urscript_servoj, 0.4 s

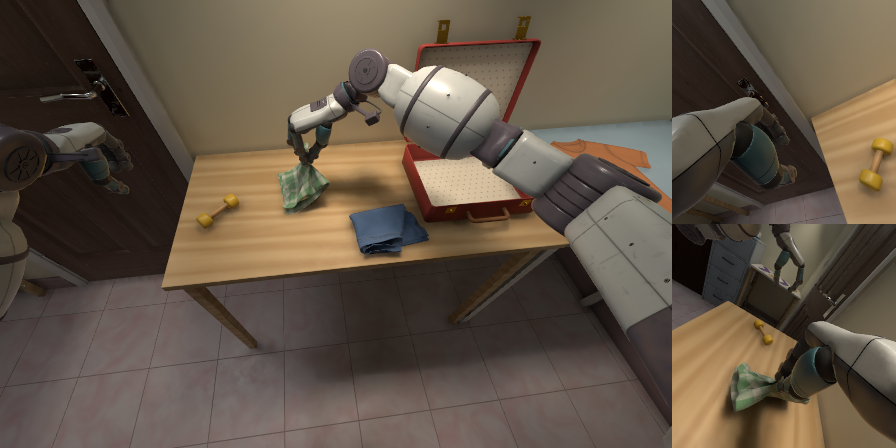R joints 89 32 -62 85 98 -63 -46, 773 12 124, 1 19 -98, 7 98 19, 0, tips 18 47 154, 29 60 154, 3 60 154. L joints 41 47 -1 124 30 -84 34, 686 405 185, 20 4 -98, -96 -18 -21, 41, tips 22 -27 153, 29 -88 155, 6 -88 155. Torso joints 435. Base. Head -6 54. Camera 210 -8 599, 59 -6 -81, -10 -99 0
servoj([1.5533, 0.5523, -1.0889, 1.4833, 1.7081, -1.0942, -0.8055]) # right
rq_move(255) # right
set_thumb([0.018, 0.047, 0.154]) # right
set_index([0.029, 0.060, 0.154]) # right
set_middle([0.003, 0.060, 0.154]) # right
servoj([0.7200, 0.8280, -0.0242, 2.1666, 0.5201, -1.4618, 0.5862]) # left
rq_move(168) # left
set_thumb([0.022, -0.027, 0.153]) # left
set_index([0.029, -0.088, 0.155]) # left
set_middle([0.006, -0.088, 0.155]) # left
set_torso([0.435])
set_base([0.000, 0.000, 0.0000])
set_head([-0.1043, 0.9418])

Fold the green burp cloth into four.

servoj([1.5845, 0.5828, -1.0719, 1.5304, 1.6921, -1.1115, -0.7174]) # right
set_thumb([0.026, 0.085, 0.136]) # right
set_index([0.028, 0.037, 0.143]) # right
set_middle([0.007, 0.049, 0.148]) # right
rq_move(167) # left
set_index([0.030, -0.089, 0.155]) # left
